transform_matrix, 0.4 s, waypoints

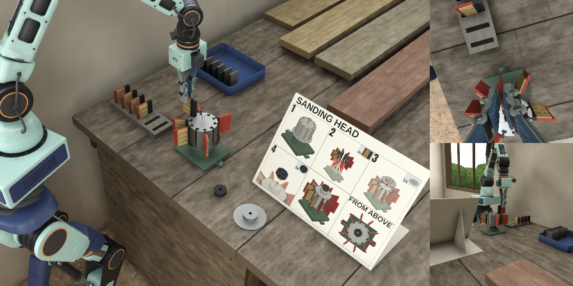R 437 -273 186, 0 3 -100, 97 -25 -1, 8. Base. Camera -579 -928 1105, 65 35 -68, 50 -87 3
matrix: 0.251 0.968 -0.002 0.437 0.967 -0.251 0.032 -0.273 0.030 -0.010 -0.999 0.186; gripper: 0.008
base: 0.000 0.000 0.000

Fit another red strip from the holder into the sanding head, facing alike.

matrix: 0.251 0.968 -0.003 0.437 0.968 -0.251 0.031 -0.274 0.029 -0.011 -1.000 0.172; gripper: 0.000
